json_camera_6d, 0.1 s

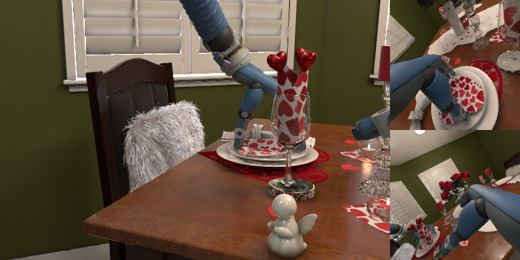R 301 -33 550, -20 9 98, 92 -34 22, 154, tips 26 -17 196, 37 167 199, 7 168 200, -22 168 194. L 205 29 1172, 1 98 22, -100 0 2, 142, tips 27 9 198, 38 -159 199, 7 -158 199, -22 -154 194. Camera 343, 0 -98 -22
{"right": {"position": [0.301, -0.033, 0.550], "rotation": [-0.348, -0.938, 0.013, 0.916, -0.337, 0.216], "gripper": 0.154, "thumb": [0.026, -0.017, 0.196], "index": [0.037, 0.167, 0.199], "middle": [0.007, 0.168, 0.200], "ring": [-0.022, 0.168, 0.194]}, "left": {"position": [0.205, 0.029, 1.172], "rotation": [-0.015, 0.218, -0.976, -1.000, 0.005, 0.017], "gripper": 0.142, "thumb": [0.027, 0.009, 0.198], "index": [0.038, -0.159, 0.199], "middle": [0.007, -0.158, 0.199], "ring": [-0.022, -0.154, 0.194]}}

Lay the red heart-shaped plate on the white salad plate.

{"right": {"position": [0.302, -0.033, 0.550], "rotation": [-0.349, -0.937, 0.014, 0.916, -0.338, 0.215], "gripper": 0.154, "thumb": [0.026, -0.017, 0.196], "index": [0.037, 0.167, 0.199], "middle": [0.007, 0.168, 0.200], "ring": [-0.022, 0.168, 0.194]}, "left": {"position": [0.205, 0.020, 1.169], "rotation": [-0.015, 0.216, -0.976, -1.000, 0.000, 0.015], "gripper": 0.154, "thumb": [0.027, 0.018, 0.196], "index": [0.037, -0.164, 0.199], "middle": [0.007, -0.169, 0.199], "ring": [-0.022, -0.165, 0.194]}}
